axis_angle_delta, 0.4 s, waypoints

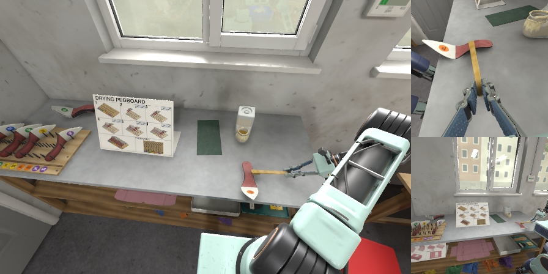R 437 -213 45, 2 76 -65, 100 4 8, 13. Base. Head 6 49. Camera -2 142 763, 66 7 -75, 10 -99 0

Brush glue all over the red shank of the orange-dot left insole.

position: -0.1 5.1 0.1; rotation: -0.67 -0.65 -0.36 0.3; gripper: 0.9
base: 0.0 0.0 0.0
head: -0.2 -0.1
